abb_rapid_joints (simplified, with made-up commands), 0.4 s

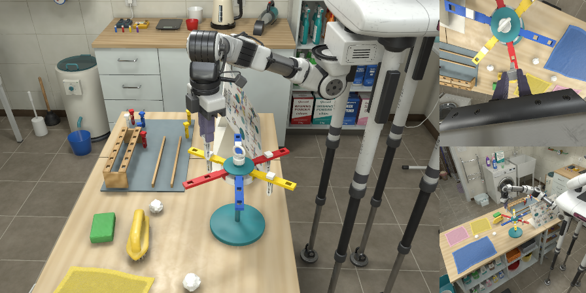R joints -10 113 -79 62 -74 110 -129, 665 409 1224, 1 0 -100, -43 90 0, 19. Torso joints 684. Base. Camera 670 1215 1741, -4 -82 -57, -100 5 -1
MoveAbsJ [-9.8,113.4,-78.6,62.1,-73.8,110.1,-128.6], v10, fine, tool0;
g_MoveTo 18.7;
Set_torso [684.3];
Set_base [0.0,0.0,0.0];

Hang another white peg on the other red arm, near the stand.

MoveAbsJ [-8.4,110.7,-79.6,66.3,-74.8,107.2,-126.7], v100, fine, tool0;
g_MoveTo 0.0;
Set_base [-0.1,-0.1,0.0];
